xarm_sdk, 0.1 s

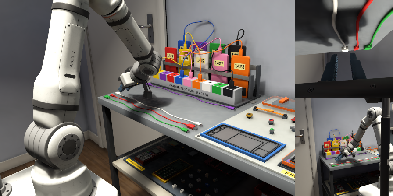R 476 237 817, 8 81 -58, -99 11 0, 23. Base. Camera -181 -621 1152, 63 70 -34, 72 -69 -7
arm.set_servo_cartesian([476.2, 237.3, 817.4, 179.6, 54.7, -96.4])
arm.set_gripper_position(180)
base.move(0.0, 0.0, 0.0)

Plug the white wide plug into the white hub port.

arm.set_servo_cartesian([476.0, 243.4, 816.2, 179.7, 54.7, -96.3])
base.move(0.1, 0.0, 0.0)
